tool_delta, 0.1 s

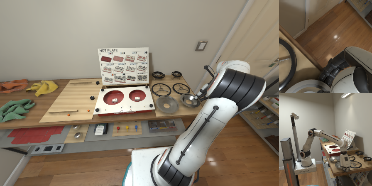R 485 582 517, -56 81 -14, 79 58 19, 22, tips 21 45 177, 33 88 178, 9 88 178, -14 57 94, -31 55 85. Base. Head -5 45. Camera 622, 0 71 71, 100 0 0

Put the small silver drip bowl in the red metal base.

R500500500500500500491t500507500i500494500m500495500r500500500l500500500 B500500500 E500499
